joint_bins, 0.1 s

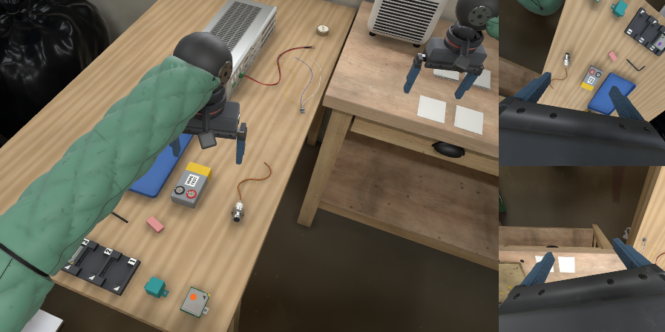R joints 117 21 -93 90 -65 97 -109, 735 59 1092, 0 0 -100, 0 100 0, 110. L joints 27 116 -3 121 123 -98 26, 456 543 1102, 0 0 -100, 0 100 0, 110. Torso joints 443. Base. Camera 12 442 1660, 61 3 -79, 11 -99 5

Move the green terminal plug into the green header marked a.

128 128 128 128 128 128 128 255 128 128 128 128 128 128 128 255 128 128 128 128
